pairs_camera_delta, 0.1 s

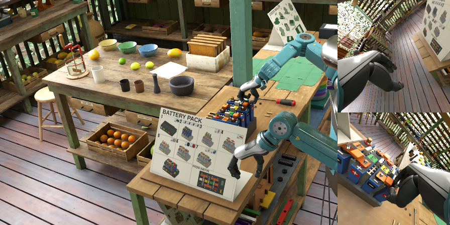R 384 -44 1947, 12 85 52, -83 -20 52, 4, tips 18 33 106, 18 61 108, 6 43 74. L 247 191 1265, 12 85 51, 97 1 -25, 43, tips 15 -18 125, 21 -76 126, 5 -76 126. Base. Camera 2036, -12 -85 -51

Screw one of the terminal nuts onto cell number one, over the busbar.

R: position x=+5 y=-10 z=+16 rotation rx=+0.1 ry=+0.1 rz=-0.1 grip=-1 thumb thumb_x=+1 thumb_y=+0 thumb_z=+0 index index_x=+0 index_y=-1 index_z=+0 middle middle_x=+0 middle_y=+0 middle_z=+0 | L: position x=+1 y=+0 z=+0 grip=-1 thumb thumb_x=+0 thumb_y=+0 thumb_z=+0 index index_x=+0 index_y=+0 index_z=+0 | base forward=+0 left=+0 turn_left=+0.1
